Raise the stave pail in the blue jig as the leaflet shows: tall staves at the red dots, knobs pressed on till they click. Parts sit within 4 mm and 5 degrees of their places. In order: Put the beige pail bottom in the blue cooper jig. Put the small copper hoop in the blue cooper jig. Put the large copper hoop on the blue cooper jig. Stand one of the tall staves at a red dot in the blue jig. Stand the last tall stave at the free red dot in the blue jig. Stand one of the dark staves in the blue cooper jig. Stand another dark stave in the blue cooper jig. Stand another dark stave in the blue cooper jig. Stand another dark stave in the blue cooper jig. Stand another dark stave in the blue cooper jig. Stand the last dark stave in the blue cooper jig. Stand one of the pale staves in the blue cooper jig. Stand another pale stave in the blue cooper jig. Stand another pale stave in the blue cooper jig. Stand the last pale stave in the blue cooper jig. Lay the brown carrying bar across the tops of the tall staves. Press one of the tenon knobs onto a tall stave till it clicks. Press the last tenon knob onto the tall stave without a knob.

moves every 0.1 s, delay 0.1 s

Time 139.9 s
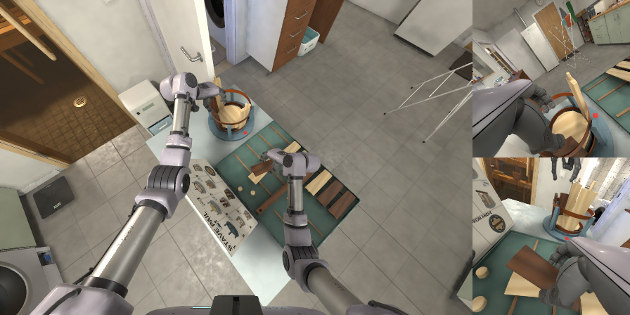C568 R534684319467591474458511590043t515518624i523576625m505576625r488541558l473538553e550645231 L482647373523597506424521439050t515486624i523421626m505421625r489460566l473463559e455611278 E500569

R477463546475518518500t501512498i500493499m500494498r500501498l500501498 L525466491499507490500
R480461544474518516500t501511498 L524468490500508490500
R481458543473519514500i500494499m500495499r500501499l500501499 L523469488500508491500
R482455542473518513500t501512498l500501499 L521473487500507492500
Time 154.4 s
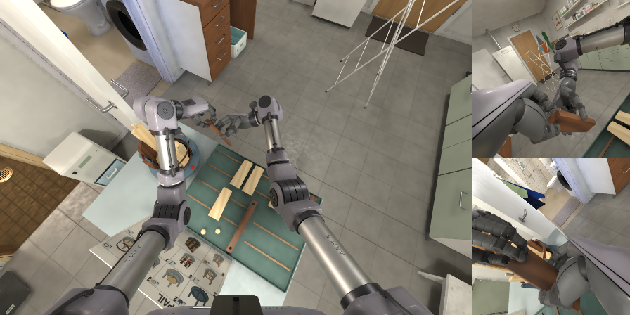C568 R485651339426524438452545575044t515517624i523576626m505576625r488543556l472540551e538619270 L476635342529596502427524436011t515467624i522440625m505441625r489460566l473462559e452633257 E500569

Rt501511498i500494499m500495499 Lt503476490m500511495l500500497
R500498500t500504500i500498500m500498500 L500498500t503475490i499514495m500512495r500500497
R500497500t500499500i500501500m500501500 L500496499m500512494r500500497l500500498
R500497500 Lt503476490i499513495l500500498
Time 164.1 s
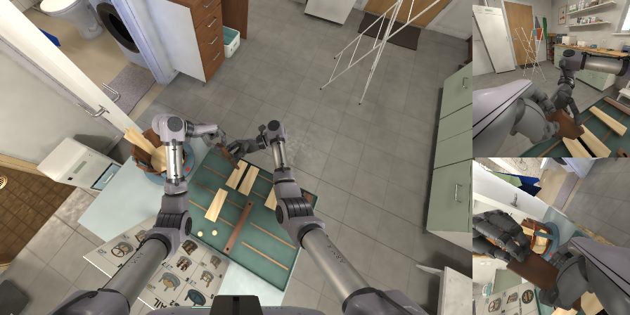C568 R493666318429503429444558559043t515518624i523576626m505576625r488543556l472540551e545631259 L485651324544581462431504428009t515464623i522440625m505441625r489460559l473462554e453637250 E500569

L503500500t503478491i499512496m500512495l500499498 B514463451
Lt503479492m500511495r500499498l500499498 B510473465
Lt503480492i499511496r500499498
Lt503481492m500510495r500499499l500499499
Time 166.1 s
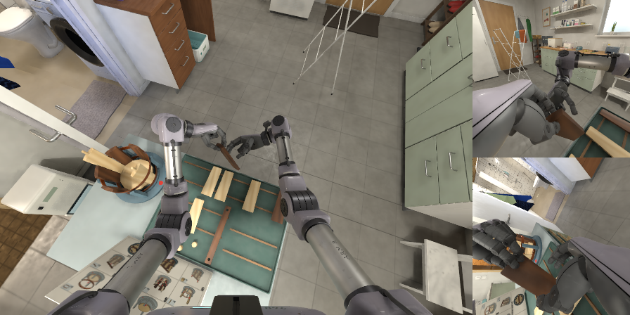C568 R501666324430506429443555561064t515507624i524586626m505586625r489541561l473538556e550626265 L485649322543582463427508432009t515465623i522440625m505441625r488457556l472460551e452638249 E500569

R534520489521497496500t500501500r500499504 L479474488518521498500
R534525477526496495500l500500502 L461467492522522500500
R534525472527495494500 L450465499522519501500
R534523467528493492500r500500501 L443462503521517503500
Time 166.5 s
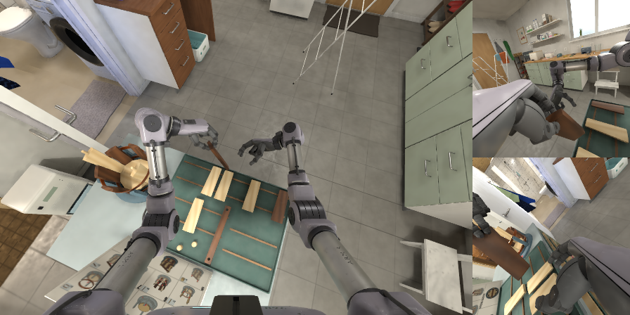C568 R516676317435536433443536574064t515507624i524586626m505586625r489540565l473538559e556636252 L471637320535591477412524460009t515465623i522441625m505441625r488457556l472460551e436636252 E500569

R534522464528491491500 L441462503519515504500
R532520464526490491500 L443462501517513505500
R532518462526489491500 L442461499516511506500
R529515462525488490500 L442463496513509507500
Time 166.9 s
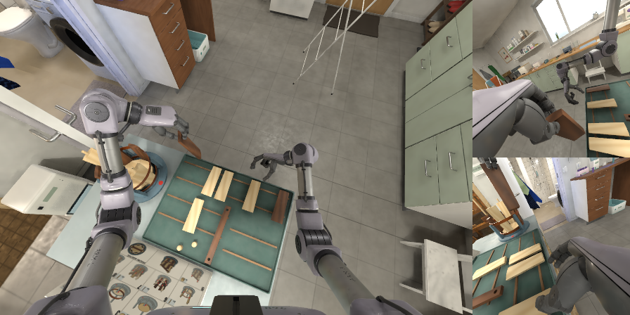C568 R530685302451569447436514576064t515507624i524586626m505586625r489540566l473538559e563645230 L447621321525597497404524484009t515465623i522441625m505441625r488457556l472460551e409625255 E500569

R527514461524486489500 L441464494512507508500
R525512463523485489500 L441468494510505509500
R525510463523484489500 L440475494508503510500t502480492
R524507464523483489500 L440492494504499511500
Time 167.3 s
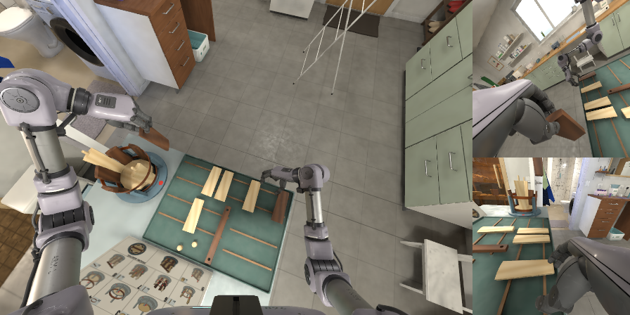C568 R542691287473590467423500564064t515507624i524586626m505586625r489540566l473538559e568648209 L421608319513599510401513495009t515465623i522441625m505441625r488457556l472460551e387610251 E500569

R522506465521482488500 L442511495499495512500
R520504467520482488500 L452533497494492512500
R517502471518483489500 L465548498492491512500
R514500477514487492500 L480554497491492509500
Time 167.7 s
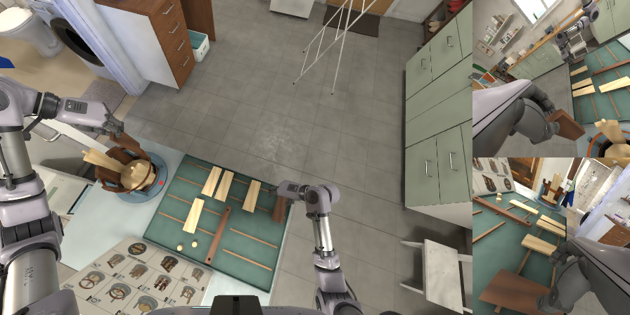C568 R552693274495600492409498541064t515507624i524586626m505586625r489540566l473538559e572645191 L400619318496600505401496485009t515465623i522441625m505441625r488457556l472460551e381607244 E500569

R509500486509491495500 L490553497493494507500
R504500494 L497546499496497504500
R501500498501498499500 L501541500
L503537500500500500500
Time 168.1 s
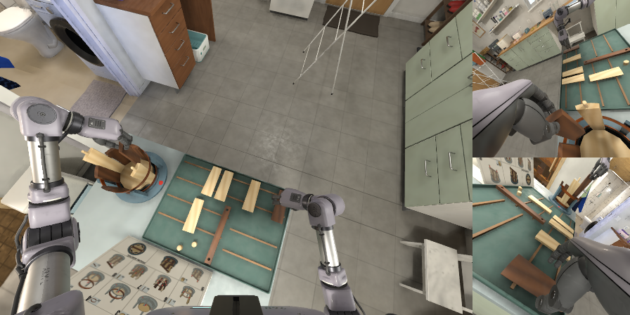C568 R554693271500600500406500534064t515507624i524586626m505586625r489540566l473538559e574644185 L397639317490599497402489481009t515465623i522441625m505441625r488457556l472460551e386616242 E500569

L505536499501500499500
L505535498501500498500
L505532498501500497500
L503523498
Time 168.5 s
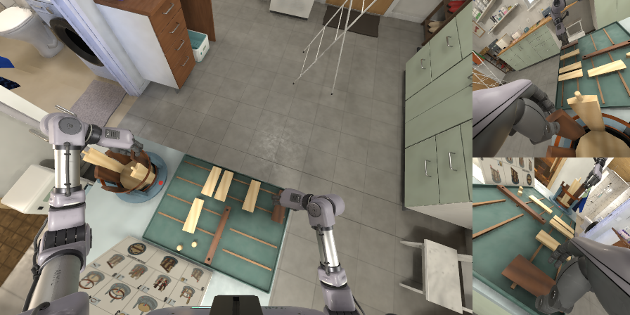C568 R554693271500600500406500533064t515507624i524586626m505586625r489540566l473538559e574644185 L399654316493600498402493481009t515465623i522441625m505441625r488457556l472460551e390622238 E500569

L502513499
L501506499
hold
hold
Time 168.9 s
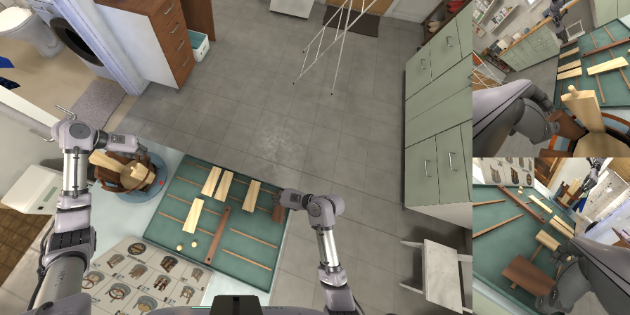C568 R554693271500600500406500533064t515507624i524586626m505586625r489540566l473538559e574644185 L400657316493600499402493480009t515465623i522441625m505441625r488457556l472460551e391623237 E500569

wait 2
R499503500500501500500t500502500i500499500m500498500 L501502496500501500500
R498505500t500501500i500501500m500500501 L502505493501503500500
R498506499500501500500t500508500i500497500m500497500r500500499 L501507494
R499506500t500502500i500500499m500499500r500501500 L501508498
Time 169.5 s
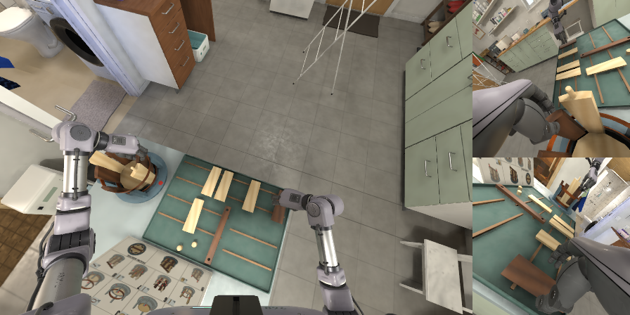C568 R554694271500600500406500534062t515509624i524586626m505585626r489540566l473538559e573644185 L400659314493600500402493483009t515465623i522441625m505441625r488457556l472460551e390623235 E500569

R499509500500501500500i500501500 L504507501
R499512501i500498500m500499500r500500501 L506506501
R500514500 L503506500
R500513500 L500507499
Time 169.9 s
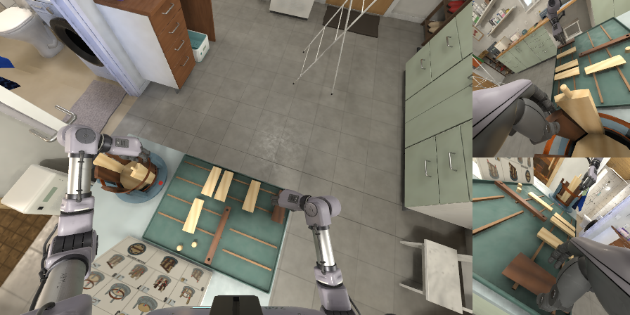C568 R553699271500600500406500535058t515511624i524585626m505583625r489540566l473538559e571644186 L402662314493600500402493483009t515465623i522441625m505441625r488457556l472460551e392625235 E500569

R500511500 L498509499499500501500
R500509500 L499511499499500503500
R501507500 L502513499500500503500
R500505500 L505514499500500503500
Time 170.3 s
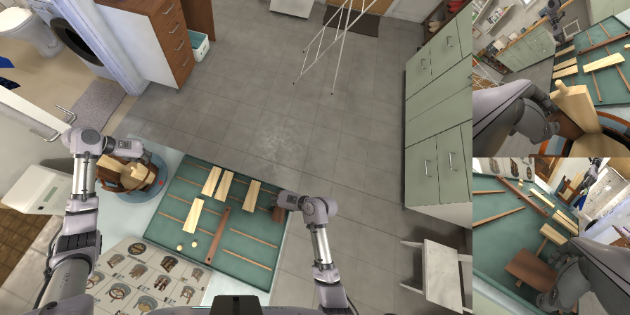C568 R553703271500600500406500535057t515511624i524583625m505583625r489540566l473538559e570645186 L401666314491600499402491483009t515465623i522441625m505441625r488457556l472460551e395627235 E500569

L504509499
hold
hold
hold
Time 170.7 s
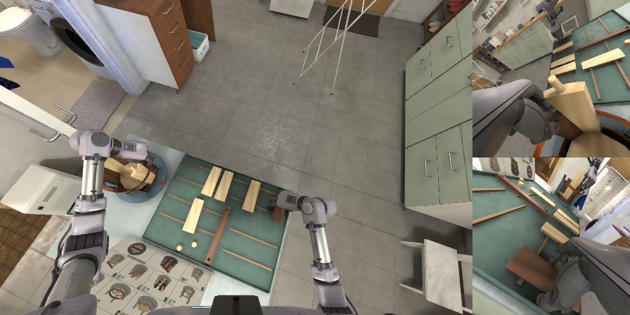C568 R553704271500600500406500535057t515511624i524583625m505583625r489540566l473538559e570645186 L402669313489599499402489483009t515465623i522441625m505441625r488457556l472460551e397629235 E500569

Rt500502500i500498500m500498500 L500499500t501485495i499509497m500508496
Rt500505500i500495500m500495500 Lt500495499i500503499m500503499
Rm500495500 Lt500501500i500499500m500499500
Rt500505500i500495500m500495500
Rt500504500i500495500m500495500 Li500499500m500499500
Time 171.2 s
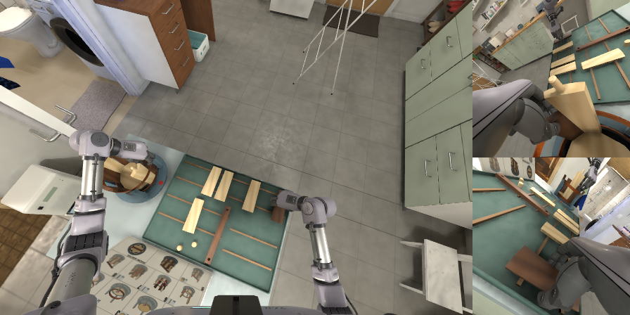C568 R553704271500600500406500535047t515515624i523578626m505578625r489540566l473538559e570645186 L402669313489599499402489483013t515467624i522439625m505439625r488457556l472460551e396628235 E500569

R500499500t500504500 L500497500t500500499i500499500m500499500
R500496500t500506499m500497499r500500499 L501486501t500502500i500497500m500497500
R500491500t501519497i499492499m500493498r500500497l500500498 L503475502499499500500t500508500i501493500m500493500r500501503l500501502
R500480502500501500500t502529493i499487497m500488496 L506472507497493500500t500511501i501490500m500490500r500501505l501502505
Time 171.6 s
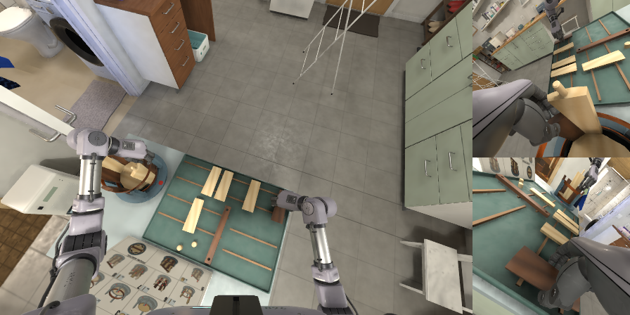C568 R553702271500600500406500535044t515517624i523576626m505576625r489540565l473538559e570645186 L403663314489599499402489483019t515470624i522436625m505436625r488458556l472460551e395627235 E500569

R499471507500503500500t502525494i499488497r500500497l500500497 L508476513495485498500t500512500i501488500m500488500r500501505l501502506
R496468524501509503500t502522495i499487497r500500497 L513487522493475497500t500512500i501488500m500488500r500501506l500501505
R491468543501517506500t502519496i499489498m500489497r500500497l500500498 L515495529490467496500t500508500r500501505l500500503
R487471558502522508500t502517497i499490499m500491498r500500497l500500498 L520499533488464494500i500496500r500501504l500500502
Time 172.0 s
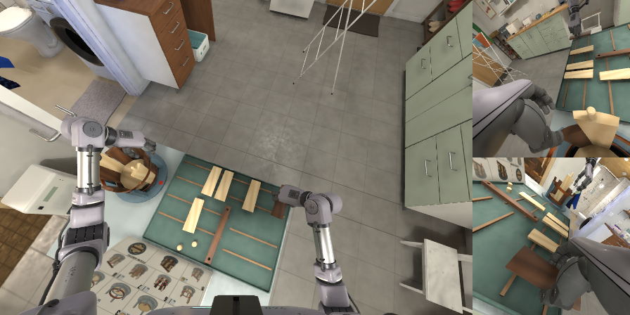C568 R551689280496600501412496548042t515518624i523575625m505575625r489540561l473538556e570646191 L408657321496599485413489452047t515484624i523421625m505422625r489459564l473462558e400627243 E500569

R484476563502524510500t502515498i499492499m500492499r500500497l500500498 L522499534488464494500
R482479564502524512500t502514498m500493499l500501498 L524498534488464494500
R482478567503523514500t501513498i499493499r500501497l500501498 L528497535487464493500r500500501l500500501
R481477567503522514500t501512498m500494498l500501498 L531494536487464492500
